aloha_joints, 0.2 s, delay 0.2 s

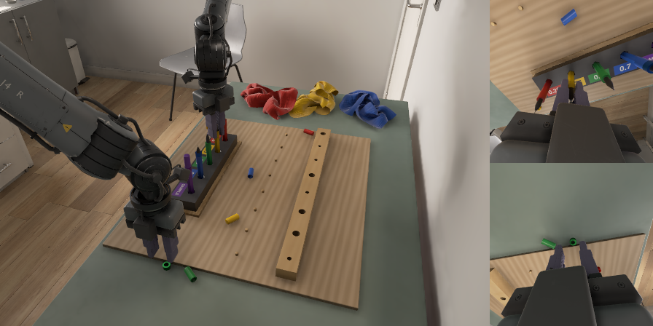R joints -40 39 -19 96 -20 -43 144, 90 -335 859, 0 0 -100, -100 0 0, 31. L joints -8 26 -80 100 13 -72 36, 61 41 907, 0 0 -100, -53 -85 0, 14. Torso joints 726. Base. Camera 397 -755 1426, -25 77 -59, 95 30 -1
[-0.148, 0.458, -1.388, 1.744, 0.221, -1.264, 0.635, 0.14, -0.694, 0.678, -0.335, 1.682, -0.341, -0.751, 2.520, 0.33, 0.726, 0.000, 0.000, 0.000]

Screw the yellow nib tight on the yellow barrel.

[0.035, 0.477, -1.520, 1.744, -0.192, -1.267, 0.239, 0.00, -0.694, 0.678, -0.334, 1.683, -0.343, -0.752, 2.521, 0.33, 0.726, 0.000, 0.000, 0.000]
